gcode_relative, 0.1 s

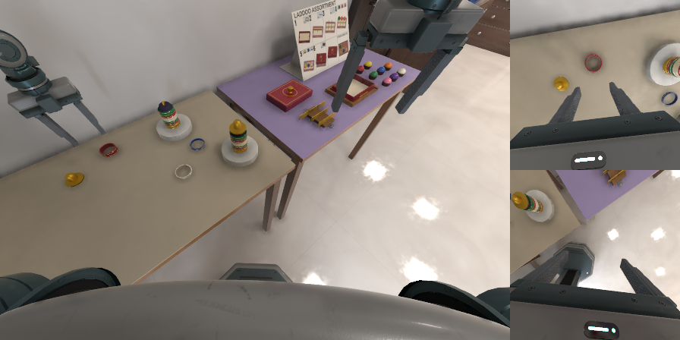R 470 -228 319, 0 0 -100, 0 -100 0, 128. L 537 556 133, 1 0 -100, 65 -76 1, 70. Base. Camera 126 4 569, 56 2 -83, 3 -100 0

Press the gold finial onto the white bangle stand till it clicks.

T1 G91 G1 X0.0 Y0.3 Z0.1
T2 G91 G1 X-15.6 Y15.9 Z-7.6
